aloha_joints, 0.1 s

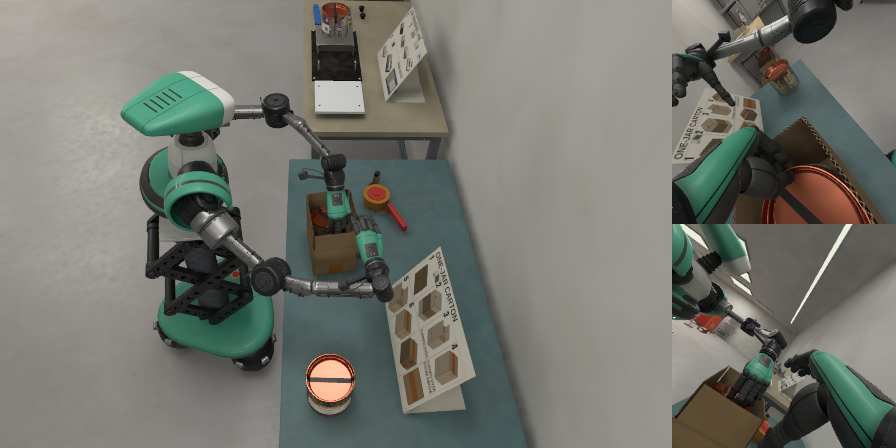R joints 59 47 -7 51 129 -114 -72, 496 -365 1081, 1 76 -64, 0 64 76, 96, tips 15 -12 123, 21 106 124, 4 107 125, -13 107 122, -28 105 102. L joints 101 -3 -91 67 107 -59 -26, 456 -218 973, 0 5 -100, 4 100 5, 0, tips 16 -40 124, 21 -53 126, 4 -56 123, -12 -51 121, -28 -52 109. Torso joints 237. Base. Camera 194 -1206 2209, 17 62 -77, 97 -22 4
[1.757, -0.056, -1.582, 1.176, 1.874, -1.031, -0.451, 0.00, 0.016, -0.040, 0.124, 0.021, -0.053, 0.126, 0.004, -0.056, 0.123, -0.012, -0.051, 0.121, -0.028, -0.052, 0.109, 1.034, 0.824, -0.122, 0.894, 2.258, -1.987, -1.265, 1.00, 0.015, -0.012, 0.123, 0.021, 0.106, 0.124, 0.004, 0.107, 0.125, -0.013, 0.107, 0.122, -0.028, 0.105, 0.102, 0.237, 0.000, 0.000, 0.000]

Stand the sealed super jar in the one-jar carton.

[1.703, -0.058, -1.608, 1.178, 1.833, -0.991, -0.459, 0.00, 0.023, -0.072, 0.106, 0.019, -0.032, 0.116, 0.004, -0.054, 0.122, -0.012, -0.050, 0.120, -0.028, -0.053, 0.109, 1.033, 0.824, -0.121, 0.895, 2.258, -1.987, -1.264, 1.00, 0.016, -0.012, 0.123, 0.021, 0.106, 0.124, 0.004, 0.107, 0.125, -0.013, 0.107, 0.122, -0.028, 0.105, 0.102, 0.237, 0.000, 0.000, 0.000]
